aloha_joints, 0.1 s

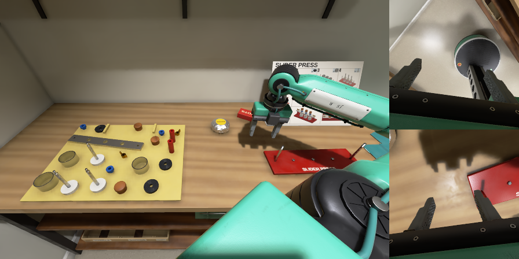R joints 99 108 -90 130 -87 98 -112, 315 -517 117, 1 -1 -100, -71 -71 0, 68. L joints 6 122 23 126 133 -93 42, 351 351 329, 0 1 -100, 0 -100 -1, 110. Torso joints 606. Base. Head -37 42. Camera 119 -51 525, 59 -45 -66, -61 -80 0
[0.112, 2.129, 0.406, 2.191, 2.319, -1.624, 0.726, 1.00, 1.727, 1.886, -1.567, 2.274, -1.518, 1.713, -1.962, 0.62, 0.606, 0.000, 0.000, 0.000, -0.650, 0.726]

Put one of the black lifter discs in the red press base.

[0.113, 2.128, 0.405, 2.192, 2.319, -1.623, 0.727, 1.00, 1.705, 1.756, -1.559, 2.303, -1.498, 1.683, -1.863, 0.62, 0.607, 0.000, 0.000, 0.000, -0.647, 0.726]
